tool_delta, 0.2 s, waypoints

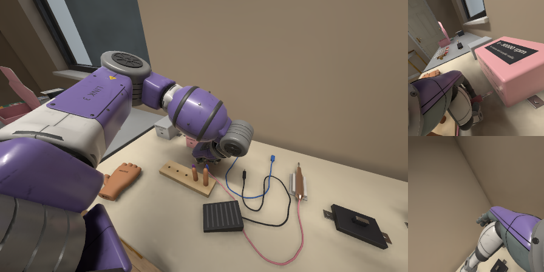R 334 -5 33, -17 43 89, 98 0 19, 96, tips 15 -12 123, 21 106 124, 4 106 125, -13 107 122. L 14 384 364, 10 97 20, 89 0 -46, 3, tips 18 -34 106, 18 -58 108, 7 -45 63, -10 -43 56. Base. Head 43 36. Camera 404, 0 58 81, 100 0 0

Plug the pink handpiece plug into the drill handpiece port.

R500500500 L504500503499500505498t500491496i502510494m500500500r500500500 B500500500
